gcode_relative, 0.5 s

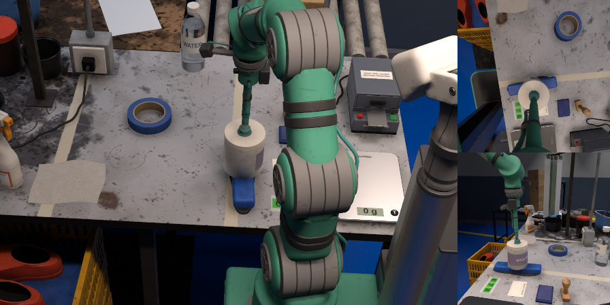R 160 -457 943, 0 -5 -100, 6 -100 5, 40. Camera 186 786 2133, 0 -70 -71, -100 -4 3

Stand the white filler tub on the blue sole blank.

G91 G1 X0.2 Y1.1 Z25.1
